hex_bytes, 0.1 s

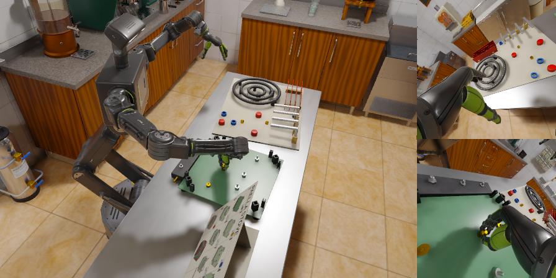R 97 998 984, -1 100 -1, -27 1 96, 7, tips 12 32 124, 24 54 126, 6 52 124, -10 41 57, -21 40 52. L 52 780 1568, 0 100 0, -100 0 2, 96, tips 15 12 123, 21 -106 124, 4 -106 125, -13 -107 122, -28 -104 102. Base. Camera 1948, 2 65 76, 100 -3 0

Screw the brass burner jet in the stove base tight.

7FE8037FA7FA7FDA89FFF8008008008008008008008008008018087F2800800800800800800800800800000800800800800800800800800800800800800800800800800800800
